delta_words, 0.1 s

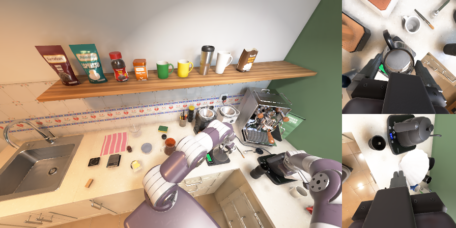R 650 667 253, 48 87 8, 86 -49 16, 3. L 415 794 487, 23 95 20, 65 0 -76, 94. Base. Head 48 42. Camera 944, 0 67 74, 100 0 0

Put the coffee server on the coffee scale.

R right 0 tipaway 0 close 3 L left 9 up 35 near 7 tipaway 0 B500500500
